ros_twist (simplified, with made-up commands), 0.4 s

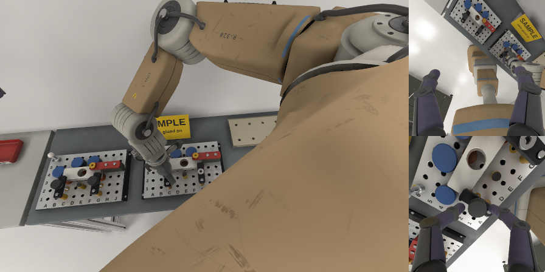R 300 -126 89, 1 -2 -100, -99 17 -1, 40, tips 0 -29 146, 0 28 147. L 402 78 527, 0 0 -100, 0 -100 0, 126, tips 0 75 146, 0 -74 147. Base. Head -49 60. Camera 60 -50 723, 33 -38 -87, -75 -66 0

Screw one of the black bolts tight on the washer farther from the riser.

right_twist: {linear: {x: 0.000, y: 0.000, z: -0.002}, angular: {x: 0.00, y: 0.04, z: 2.08}}
right_gripper: {position: 0.040}
right_thumb: {thumb_x: 0.000, thumb_y: 0.000, thumb_z: 0.000}
right_index: {index_x: 0.000, index_y: 0.000, index_z: 0.000}
left_twist: {linear: {x: 0.000, y: 0.000, z: 0.000}, angular: {x: 0.00, y: 0.00, z: 0.00}}
left_gripper: {position: 0.126}
left_thumb: {thumb_x: 0.000, thumb_y: 0.000, thumb_z: 0.000}
left_index: {index_x: 0.000, index_y: 0.000, index_z: 0.000}
cmd_vel: {linear: {x: 0.000, y: 0.000}, angular: {z: 0.000}}
head: {pan: 0.00, tilt: 0.00}
